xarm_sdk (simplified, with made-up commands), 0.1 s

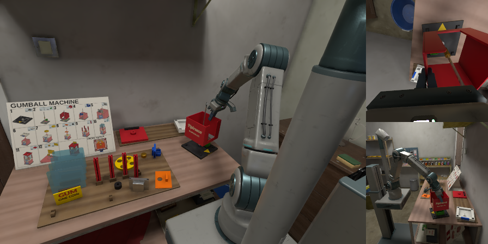R 585 -222 181, 33 9 -94, -31 95 -2, 3. Base. Camera -167 377 615, 78 -43 -45, -44 -89 9
arm.set_servo_cartesian([584.6, -221.6, 181.4, -179.0, 20.1, -161.9])
arm.set_gripper_position(27)
base.move(0.0, 0.0, 0.0)

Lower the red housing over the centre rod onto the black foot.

arm.set_servo_cartesian([583.4, -221.2, 142.3, -180.0, 20.0, -162.1])
arm.set_gripper_position(2)
